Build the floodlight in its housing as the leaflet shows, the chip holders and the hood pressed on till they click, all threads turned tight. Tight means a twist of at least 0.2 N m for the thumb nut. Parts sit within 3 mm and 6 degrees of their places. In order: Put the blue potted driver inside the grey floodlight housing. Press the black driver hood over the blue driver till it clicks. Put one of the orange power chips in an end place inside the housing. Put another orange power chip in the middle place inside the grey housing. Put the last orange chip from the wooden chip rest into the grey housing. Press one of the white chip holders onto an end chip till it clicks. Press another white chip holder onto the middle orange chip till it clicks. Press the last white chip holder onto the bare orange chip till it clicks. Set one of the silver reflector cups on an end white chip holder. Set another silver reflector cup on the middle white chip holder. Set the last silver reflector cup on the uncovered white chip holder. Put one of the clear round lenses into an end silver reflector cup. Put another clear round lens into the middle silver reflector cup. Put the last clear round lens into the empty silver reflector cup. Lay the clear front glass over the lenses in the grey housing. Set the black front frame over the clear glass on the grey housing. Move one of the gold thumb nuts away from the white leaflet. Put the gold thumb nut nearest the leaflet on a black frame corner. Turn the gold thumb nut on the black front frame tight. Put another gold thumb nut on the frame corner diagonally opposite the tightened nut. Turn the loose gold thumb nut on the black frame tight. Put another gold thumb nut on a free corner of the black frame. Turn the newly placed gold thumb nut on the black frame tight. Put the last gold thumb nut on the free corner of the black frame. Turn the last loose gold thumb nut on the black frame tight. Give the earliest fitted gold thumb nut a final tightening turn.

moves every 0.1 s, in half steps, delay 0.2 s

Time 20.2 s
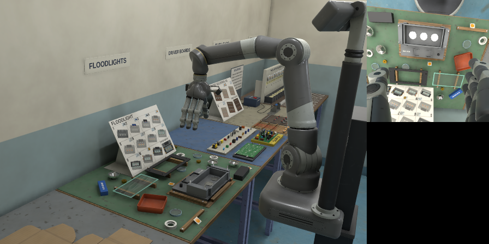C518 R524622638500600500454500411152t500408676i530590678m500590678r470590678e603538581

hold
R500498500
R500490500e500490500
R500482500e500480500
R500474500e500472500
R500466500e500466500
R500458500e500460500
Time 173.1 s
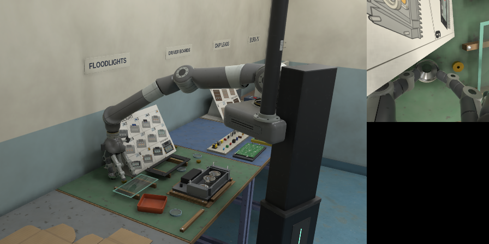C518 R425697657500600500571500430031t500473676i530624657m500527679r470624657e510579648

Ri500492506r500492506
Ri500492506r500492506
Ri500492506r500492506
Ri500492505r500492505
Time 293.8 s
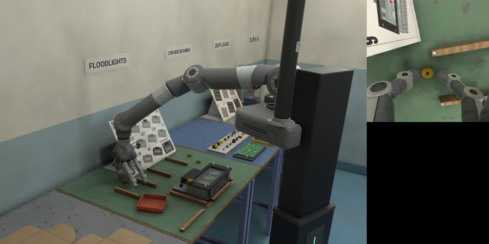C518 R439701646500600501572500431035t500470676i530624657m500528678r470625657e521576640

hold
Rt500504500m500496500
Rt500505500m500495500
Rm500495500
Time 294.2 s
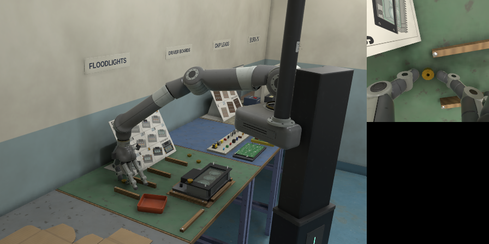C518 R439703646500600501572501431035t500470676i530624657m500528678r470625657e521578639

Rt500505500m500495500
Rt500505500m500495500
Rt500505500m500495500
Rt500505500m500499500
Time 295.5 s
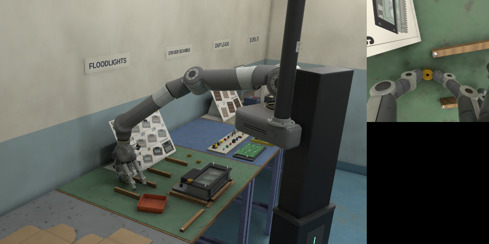C518 R439703646500600501572501431018t500478676i530615664m500519677r470614666e521578639

R502488499i500493504
R504476498i500493504r500493504
R514466498500492500500i500493504
R531462497499484498500
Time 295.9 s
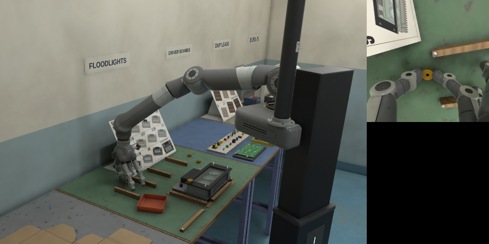C518 R439702646500600501572501431018t500478676i530606670m500519677r470605671e521577639

R557460496499474498500i500495503r500497501
R580458497500466500500i500495503
R598460500499460498500r500497501
R610466501497456499500r500496501e569430561
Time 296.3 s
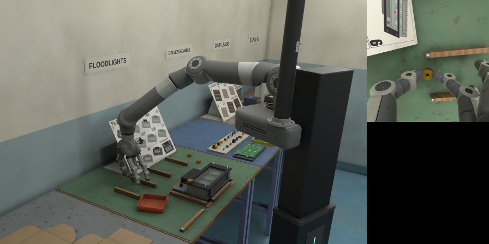C518 R446694645500600501580501440018t500478676i530599674m500519677r470600674e525565646

R614470504497452499500e574440559
R615472503499452498500e572446549
R615476503499452498500
R616478505498452496500
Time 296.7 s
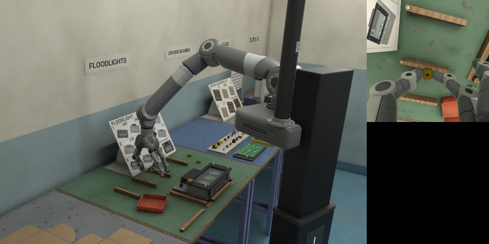C518 R469686646499600501595501469018t500478676i530595676m500519677r470595676e539548659

R616480509498452496500
R616482509499454498500
R615482508499454498500e582464527
R616482509499454498500e585468523
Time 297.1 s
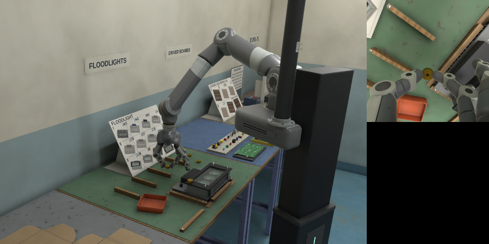C518 R495681647499600501600501506018t500478676i530595676m500519677r470594676e556537667

R615482512499454498500e587468518
R616484514499452498500e590470515
R614484515499452498500e594472510
R615484517501454497500e594472504
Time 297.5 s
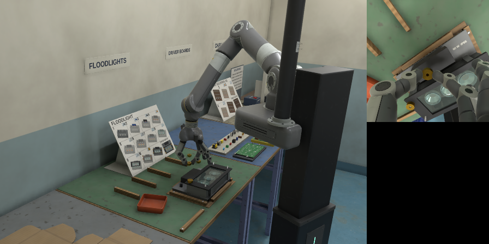C518 R520677650499600501591500541018t500478676i530595676m500519677r470594676e575528672

R614486519501454497500e592470496
R611486523499454498500e591468488
R595486521499460498500e579470485
R575490521499466498500
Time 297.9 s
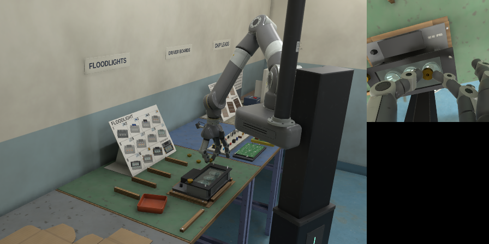C518 R545673653500600501570499571018t500478676i530595676m500519677r470594676e596522673

R552494518499474498500
R532494512500484500500
R516496506500492500500
R505500502499498498500
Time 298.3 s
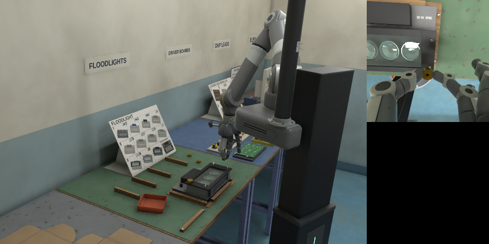C518 R563671658500600500549500587018t500478676i530595676m500519677r470594676e610516670

hold
hold
R498514496
R498530495
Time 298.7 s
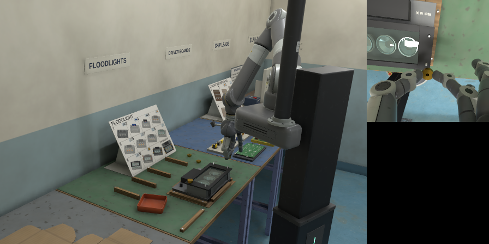C518 R565671659500600500546500589018t500478676i530595676m500519677r470594676e612515670

R497536497e501542522
R500532500e504538518
R503522501e503526512
R500514500
